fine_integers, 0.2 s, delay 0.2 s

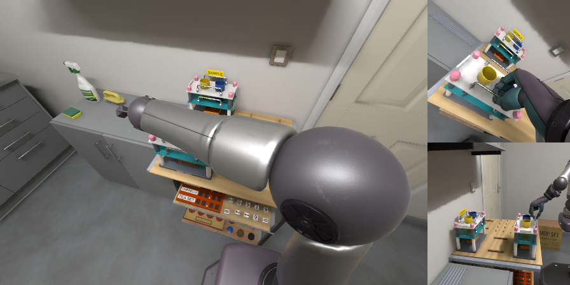R 381 421 1076, 4 0 -100, 100 1 4, 2, tips 15 38 125, 24 56 125, 6 56 126, -10 43 56, -22 42 51. Base. Camera 16 178 1517, 64 19 -75, 28 -96 0
38087,42086,107576,21830,22148,435,249,1534,3845,12460,2391,5612,12546,647,5574,12574,-995,4301,5570,-2175,4166,5073,0,0,0

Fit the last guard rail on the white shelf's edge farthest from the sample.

38094,42074,106997,21829,22145,427,0,1626,5026,12068,2265,5059,12352,552,4943,12291,-1009,4329,5556,-2134,4167,5067,-2,-4,0
